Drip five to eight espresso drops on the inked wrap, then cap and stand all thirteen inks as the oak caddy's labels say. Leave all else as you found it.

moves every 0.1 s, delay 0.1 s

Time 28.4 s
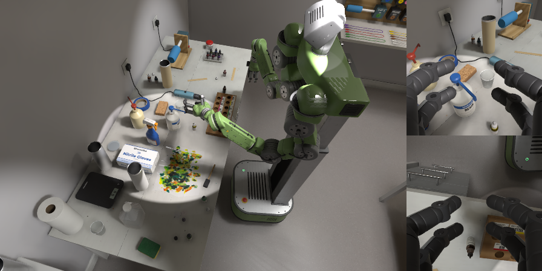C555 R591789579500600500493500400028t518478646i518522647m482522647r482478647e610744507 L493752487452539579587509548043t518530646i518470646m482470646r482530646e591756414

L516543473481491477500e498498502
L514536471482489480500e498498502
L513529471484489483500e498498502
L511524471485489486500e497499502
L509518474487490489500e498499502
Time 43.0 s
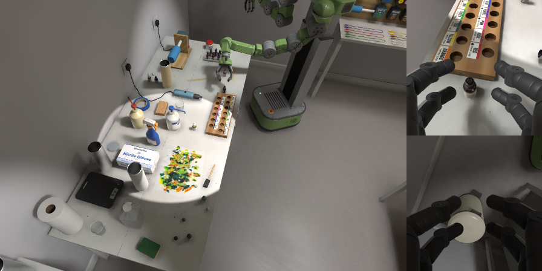C555 R616807830500600500527500404028t518478646i518522647m482522647r482478647e650767765 L546803592495558418400500507043t518530646i518470646m482470646r482530646e627776639

hold
hold
hold
L502505502
L503509504
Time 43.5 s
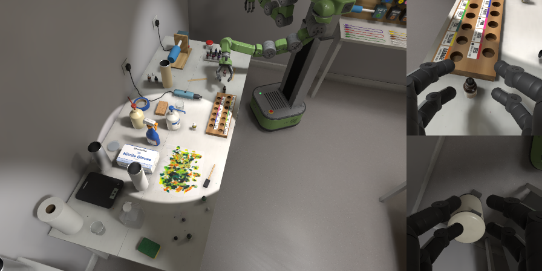C555 R616807830500600500527500404028t518478646i518522647m482522647r482478647e650768765 L546803592495558418400500507043t518530646i518470646m482470646r482530646e627776639

L505514507
L506516508
L505514506
L504510504
hold
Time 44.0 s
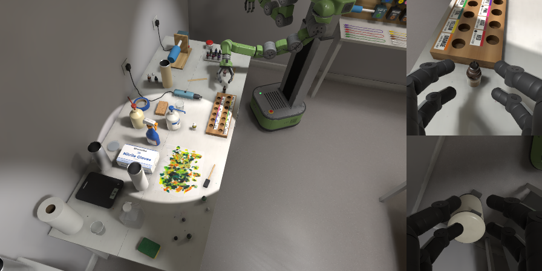C555 R616807830500600500527500404028t518478646i518522647m482522647r482478647e650768765 L548810595495558418400500507043t518530646i518470646m482470646r482530646e629778641

hold
L501499500
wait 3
L501502496
L500505493
L500509488499500500500
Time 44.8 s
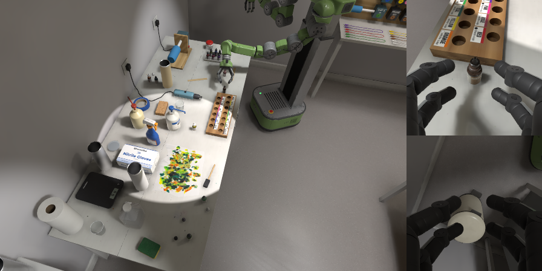C555 R616807830500600500527500404028t518478646i518522647m482522647r482478647e650768765 L549811595495558418400500507043t518530646i518470646m482470646r482530646e629779641

L499511484
L500513482
L500512482
L500509486
L501506490
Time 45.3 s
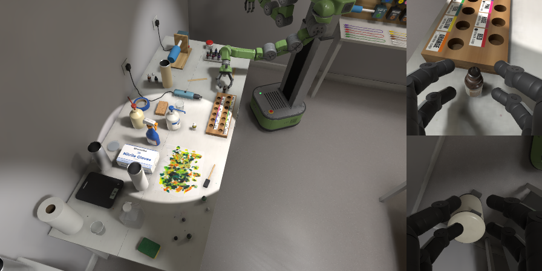C555 R616807830500600500527500404028t518478646i518522647m482522647r482478647e650768765 L548817588495557418400501506043t518530646i518470646m482470646r482530646e628779637

L501503494
L501501497
L501500498
L501500499
hold
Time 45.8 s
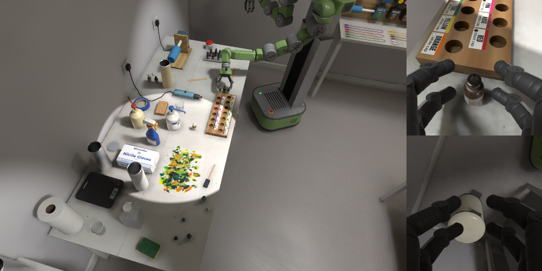C555 R616807830500600500527500404028t518478646i518522647m482522647r482478647e650768765 L548819585495557418400500507043t518530646i518470646m482470646r482530646e628779636

hold
Lt500498500i500502500m500502500r500498500
Lt500495500i500505500m500505500r500495500
hold
Lt500495500i500505500m500505500r500495500
Lt500495500i500505500m500505500r500495500
Li500505500m500505500r500495500
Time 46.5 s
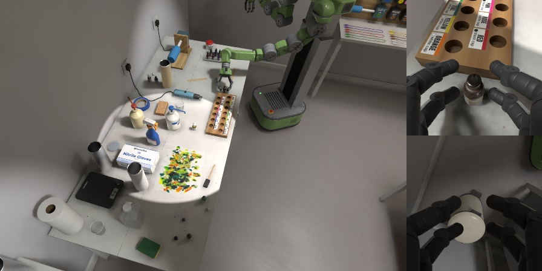C555 R616807830500600500527500404028t518478646i518522647m482522647r482478647e650768765 L548819585495557418400500507032t518524646i518475646m482475646r482525646e628779636

Lt500496500i500505500m500505500r500495500
Lt500496500i500505500m500505500r500495500
Lt500496500i500505500m500505500r500496500
Lt500496500i500505500m500501500r500499500
Lt500496500i500505500m500499500r500501500
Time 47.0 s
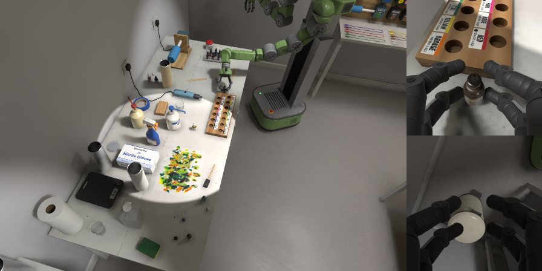C555 R616807830500600500527500404028t518478646i518522647m482522647r482478647e650768765 L548819585495557418400500507018t518517646i518483646m482481647r482519647e628779636

Lt500496500i500505500m500499500
Lt500496500i500505500
Lt500496500i500505500
Lt500496500i500505500r500499500
Lt500496500i500505500
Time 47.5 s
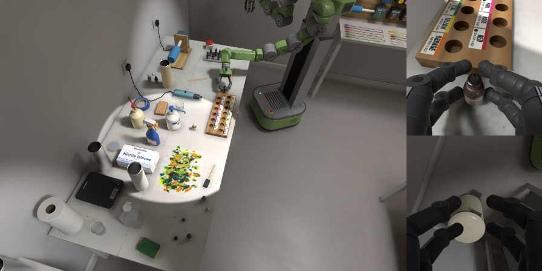C555 R616807830500600500527500404028t518478646i518522647m482522647r482478647e650768765 L548819585495557418400500507005t518511646i518490647m482480647r482520647e628779636

Lt500496500i500505500
Lt500496500i500504500
Lt500499500i500502499m500503499r500497499
Lt500497498i500506497m500508498r500492498
Lt500498498i500505497m500506498r500494498
Li500504498
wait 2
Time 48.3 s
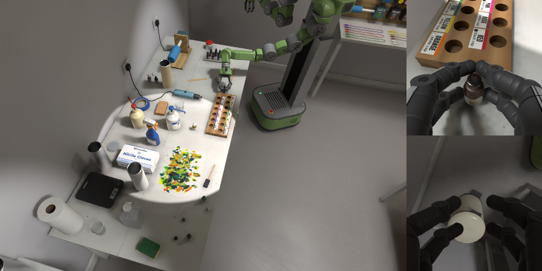C555 R616807830500600500527500404028t518478646i518522647m482522647r482478647e650768765 L548819585495557418400500507000t518508646i518495646m482481646r482518646e628779636

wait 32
L501495500
L502490501502500500500t500498499
L505483504506500500500
L508478508512500500500
L512474514519500499500
L515473519526499498500
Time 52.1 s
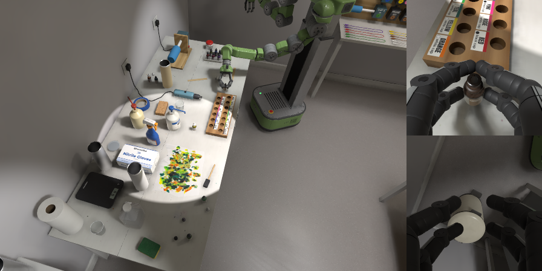C555 R616807830500600500527500404028t518478646i518522647m482522647r482478647e650768765 L549813587494564423400500507000t518508646i518495646m482481646r482518646e630779635

L517473521529499498500
L517473521530500498500
L517473520531500497500
L516473519531500497500
L516475517529500498500
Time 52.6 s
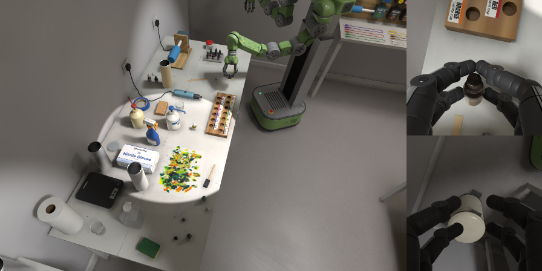C555 R616807830500600500527500404028t518478646i518522647m482522647r482478647e650768765 L557801599497593463400499507000t518508646i518495646m482481646r482518646e631771630

L515479515525500498500
L511485510518500498500
L506491506511499498500
L503497502
L502499501
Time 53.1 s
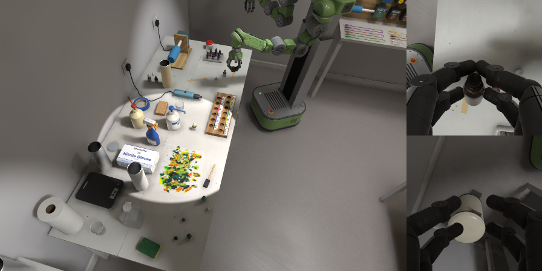C555 R616807830500600500527500404028t518478646i518522647m482522647r482478647e650768765 L563791607499600499400499507000t518508646i518495646m482481646r482518646e634756623

L502500500501500500500
hold
hold
hold
B499501500
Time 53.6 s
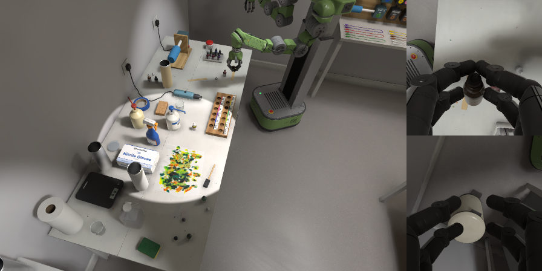C555 R616807830500600500527500404028t518478646i518522647m482522647r482478647e650768765 L563791607500600500400500507000t518508646i518495646m482481646r482518646e634755623

B498501500
B496502500
B495503500
B494504500
B493504500
